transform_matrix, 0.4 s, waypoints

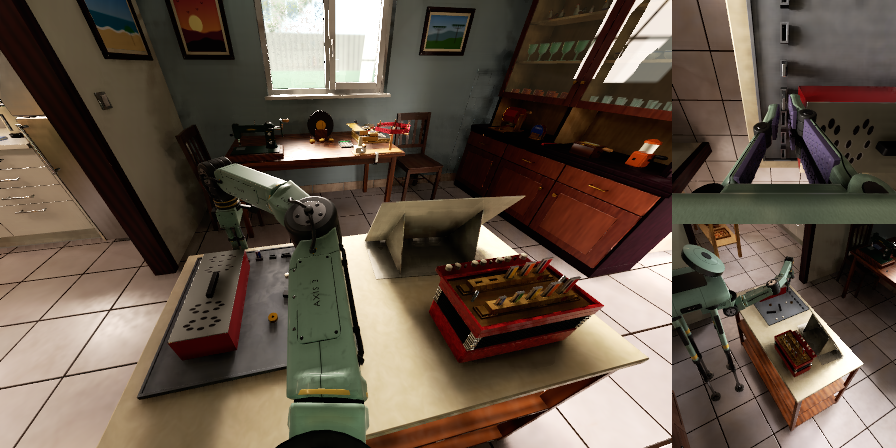R 844 228 93, 0 0 -100, -100 -7 0, 11. Base. Camera 243 -11 571, 81 -11 -58, -13 -99 0
matrix: 0.070 -0.998 -0.005 0.844 -0.998 -0.070 -0.001 0.228 0.000 0.005 -1.000 0.093; gripper: 0.011
base: 0.000 0.000 0.000

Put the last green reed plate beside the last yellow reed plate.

matrix: 0.069 -0.998 -0.004 0.845 -0.998 -0.069 0.000 0.227 0.000 0.004 -1.000 0.055
